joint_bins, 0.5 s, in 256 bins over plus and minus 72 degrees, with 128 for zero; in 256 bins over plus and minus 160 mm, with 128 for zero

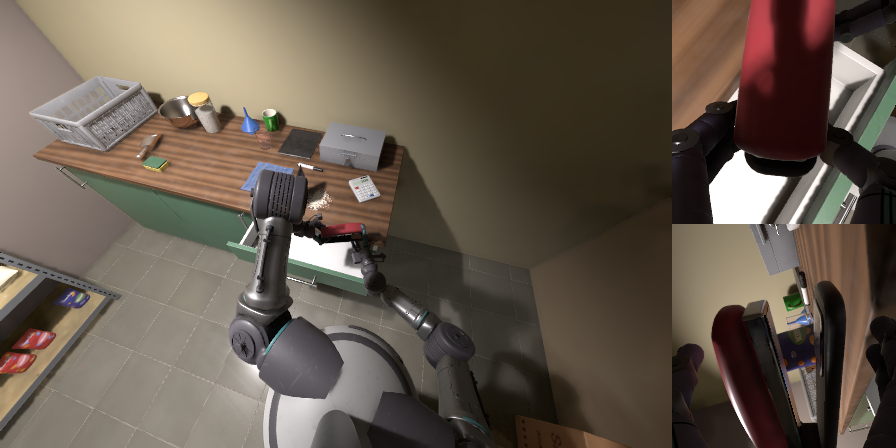R joints 54 -1 90 77 -40 35 111, 394 176 865, 71 70 -6, -20 11 -97, 81, tips 0 -46 96, 8 46 97, -8 46 97. L joints 135 13 -33 119 -90 55 114, 328 263 882, 48 -46 -74, -69 -72 0, 23, tips 0 16 95, 8 -18 97, -8 -17 96. Torso joints 278. Camera 40 38 1505, 46 29 -84, 54 -84 0

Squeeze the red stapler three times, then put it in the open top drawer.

128 124 129 121 126 125 131 220 128 133 128 128 124 128 128 124 128 128 128 128 128 128 128 128 24 128 128 128 128 128 127 128 128 128 128
